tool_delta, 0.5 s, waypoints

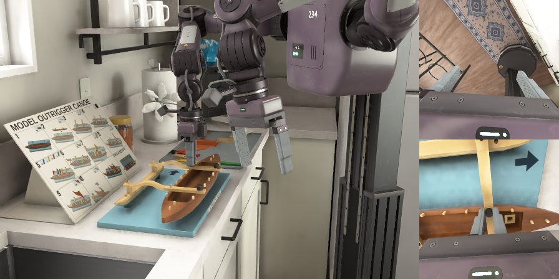R -54 398 1310, 0 100 0, 24 0 97, 14. L 101 254 821, 21 98 -5, -52 16 84, 110. Base. Camera 487, 0 25 97, 100 0 0

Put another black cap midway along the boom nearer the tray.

R500500500500500501515 L500500500500500501500 B500500500
